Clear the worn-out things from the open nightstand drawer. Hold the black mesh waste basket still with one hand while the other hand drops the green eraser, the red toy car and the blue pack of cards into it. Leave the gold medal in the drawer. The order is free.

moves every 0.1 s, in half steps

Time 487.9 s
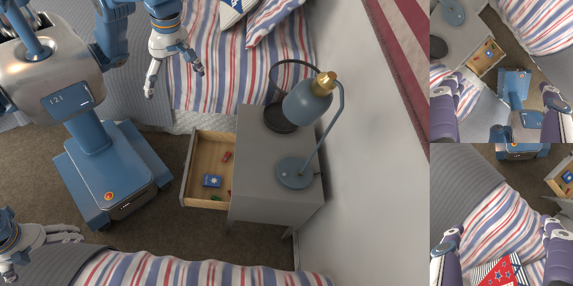C556 R409660280500600500577500563126t500425646i512574647m488574647e356607345 L479613373500600501423500437126t500575645i512426647m488426647e431590432

R492502509 L493504508t500499500i500501500m500501500
L497504510498504499500t500488500i500512500m500512500
R493500508 L505510512501510498500i500512500m500512500
R493500508498500499500 L512516519501518498500t500489500i500511500m500511500
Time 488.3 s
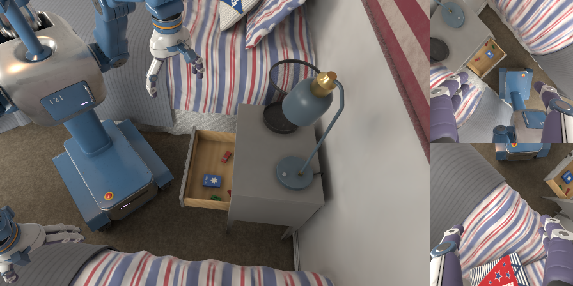C556 R409660280500600500577500563126t500425646i512574647m488574647e356608345 L480614373500600501419501441110t500564646i512437647m488437647e431589432

L521522524501526498500t500493499i500511499m500511499
L529526530502536497500t500494500i500511500m500511500
L536530534504542498500t500494500i500511500m500511500
L543534538506550497500t500494500i500512500m500512500
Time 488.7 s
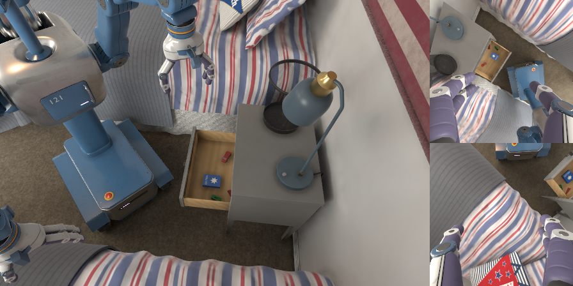C556 R409660279500600500577500563126t500425646i512574647m488574647e356607345 L487619379502600503406503465090t500557646i512449647m488449647e432588436

L549538544508556498500t500493500i500512500m500512500
L550538549510560499500t500492500i500512500m500512500
L550536549512560500500t500491500i500512500m500512500
L549534548512560500500t500491500i500512500m500512500
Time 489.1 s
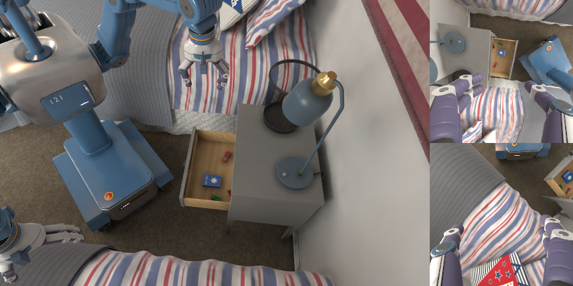C556 R409660280500600500577500563126t500425646i512574647m488574647e356607345 L499627388504600509400504509067t500548646i512463647m488463647e438589441

L549534548513560501500t500491500i500505500m500505500
L549532548512558502500t500491500i500505500m500505500
L550532549512560502500t500489500
L550532549512562502500t500498500
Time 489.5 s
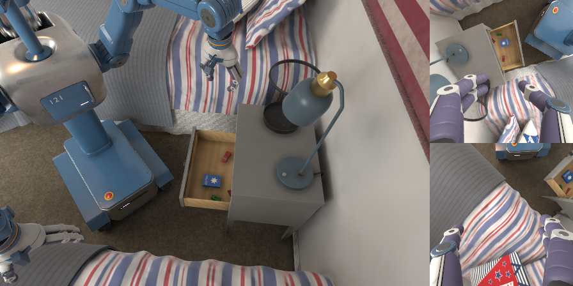C556 R410660279500600500577500563126t500425646i512574647m488574647e356607345 L511634398507599515414499551050t500536646i512469647m488469647e444591445

L549532548513560501500t500490498i500509498m500509498
L549530548513558501500t500497499i500502499m500502499
L550530549515560502500t500488497i500508498m500508498
L550530549514562503500t500499501i500496501m500496501
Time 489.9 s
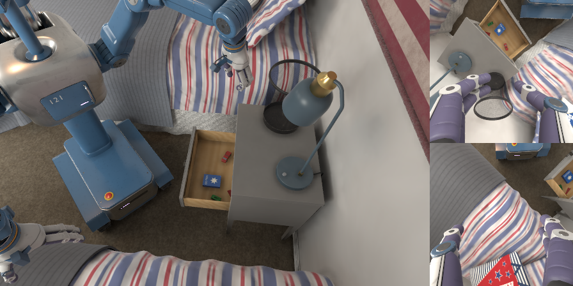C556 R409660279500600500577500563126t500425646i512574647m488574647e356607345 L522641407513597520444491582036t500529644i512475645m488475645e449593449

L549530548514560503500
L549528548514560503500
L549528548515560502500
L549530548515560502500
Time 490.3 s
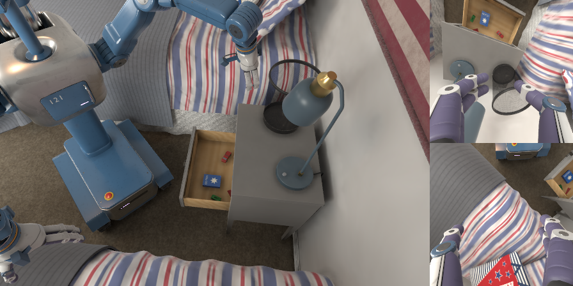C556 R409660279500600500577500563126t500425646i512574647m488574647e356607345 L534647416520595522485480597043t500531646i512470647m488470647e454596454

L546528549514558503500
L546528549516560504500
L544528548516560504500
L542528547514558503500
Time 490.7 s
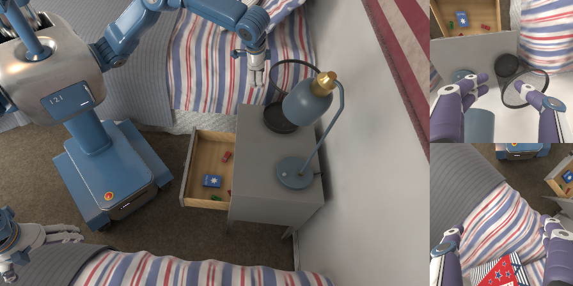C556 R409660279500600500577500563126t500425646i512574647m488574647e356607345 L545653426526594523528470591043t500531646i512470647m488470647e459600460

L542528547514558503500
L540528548517558503500
L536530546517558503500
L530528540514554503500
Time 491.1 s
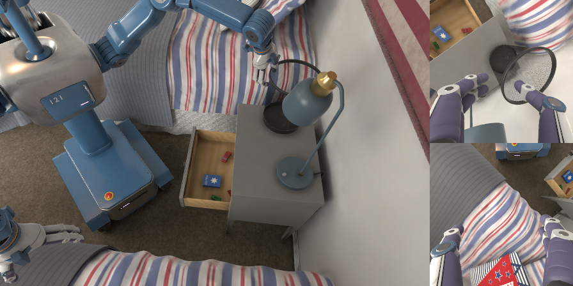C556 R409660279500600500577500563126t500425646i512574647m488574647e356607345 L554660434533592520564463567043t500531646i512470647m488470647e463603467

L524526534512548502500
L518522529511540501500
L512518523509532500500
L506514517508524502500
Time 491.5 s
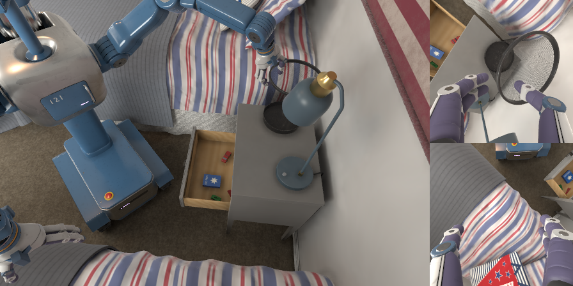C556 R409660279500600500577500563126t500425646i512574647m488574647e356607345 L559664439537591517580460544043t500531646i512470647m488470647e465607473

L502510513506516501500
L499504511502510501500
L495500509500504500500
hold
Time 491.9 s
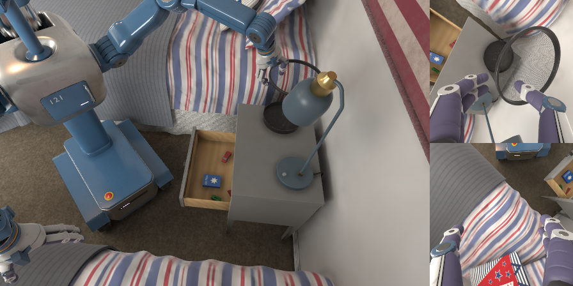C556 R409660279500600500577500563126t500425646i512574647m488574647e356607345 L560666439537591516583460538043t500531646i512470647m488470647e466608474

hold
hold
L494500506
hold
hold
L493498508
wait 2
L494502506
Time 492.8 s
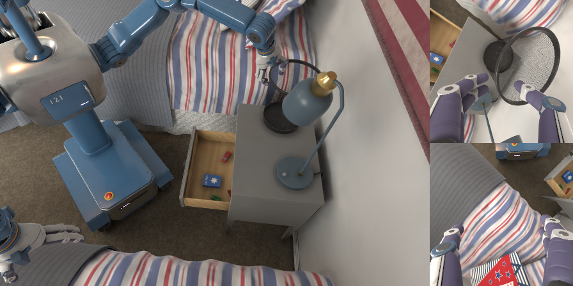C556 R409660279500600500577500563126t500425646i512574647m488574647e356607345 L560666440537591516583459538043t500531646i512470647m488470647e466608474

L497516505
L501534507t500494500i500506500m500506500
L502552508t500488500i500512500m500512500
L502564508t500488500i500512500m500512500
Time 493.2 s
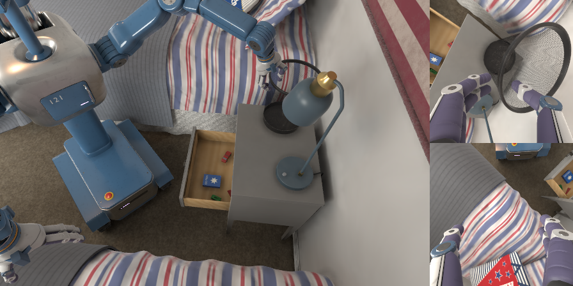C556 R409660279500600500577500563126t500425646i512574647m488574647e356607345 L561674440537591516583459538029t500524646i512477647m488477647e468610475

L502566508t500493498i500505499m500505499
L501564510t500496500i500504500m500504500
L500552509t500498500i500501500m500501500
L498538508t500492497i500507498m500507498
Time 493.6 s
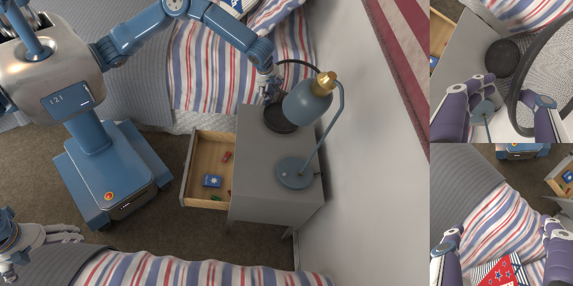C556 R410660279500600500577500563126t500425646i512574647m488574647e356607345 L563687440537591516583460538018t500518645i512482646m488482646e471614475

L496518507t500497500i500504500m500504500
Lt500493498i500505499m500505499
Lt500501502i500501501m500501501
Lt500496499i500504499m500504499
L493498508t500499502i500503501m500503501
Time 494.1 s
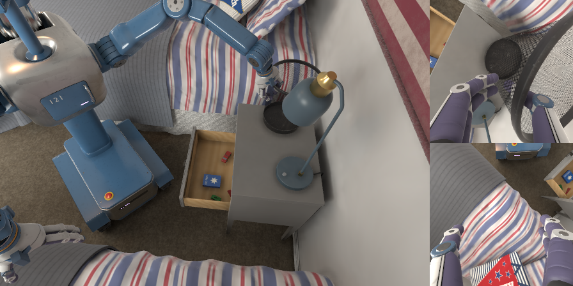C556 R409660279500600500577500563126t500425646i512574647m488574647e356607345 L563688440537591516583459538007t500512644i512488646m488488646e471615474

Lt500497501i500503501m500503501
Lt500497501i500503501m500503501
Lt500495500i500505500m500505500
Lt500500499i500501500m500505500
Lt500497499i500503499m500502499
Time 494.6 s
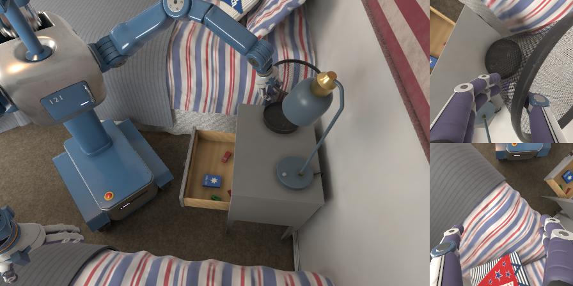C556 R409660279500600500577500563126t500425646i512574647m488574647e356607345 L563688440537591516583459538002t500511646i512490647m488492647e471615475

Lt500488494i500510495m500508496
Lt500479489i500516492m500514493
Lt500476486i500519490m500517491
Li500518491m500516492
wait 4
L492494507
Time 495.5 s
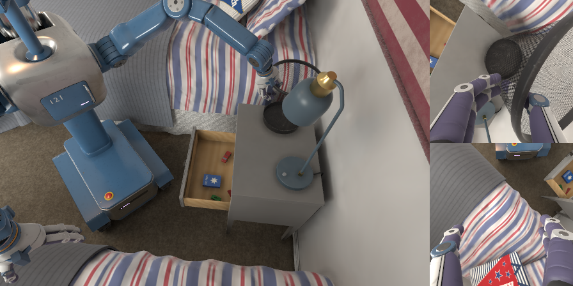C556 R410660279500600500577500563126t500425646i512574647m488574647e356607345 L563689440537592516583460538000t500508645i512492646m488494646e471615474

hold
hold
hold
R495502513500506500500t500511500i500488500m500488500 L494478506502500497500
R496504516503514499500t500512500 L494460506504498493500
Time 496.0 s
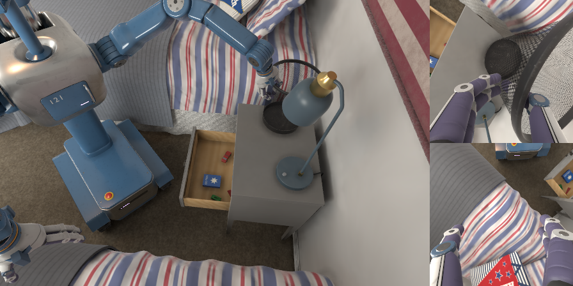C556 R410660280500600500578500562126t500427646i512571647m488571647e356607346 L563687440537591516583459538000t500508645i512492646m488494646e471615475

R498504520504524500500t500511499i500489499m500489499 L490450506505496491500
R499506522504532500500t500508499i500490499m500490499 L484450505505492491500
R500508528504540500500t500506500i500489500m500489500 L479460504505482491500
R501508531506546501500t500506500i500488500m500488500 L471474502503472495500
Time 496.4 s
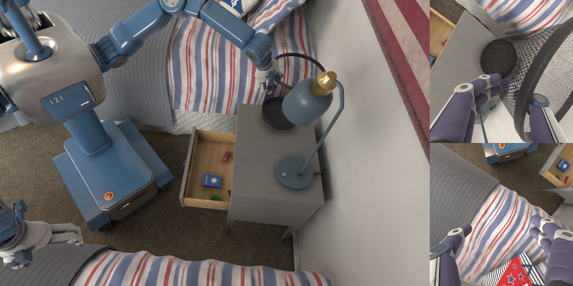C556 R411661283500600503590499543098t500441645i512556647m488556647e357607346 L561679440540589521579455542000t500509645i512492646m488493646e468611474

R506506531508550502500t500506500i500488500m500488500 L462480499502460497500
R507508529508548502500t500507500i500488500m500488500 L453484494502452497500
R506508531508548502500t500508500i500488500m500488500 L443488486501446498500
R506508531508550502500t500509500i500488500m500488500 L435488481501442498500
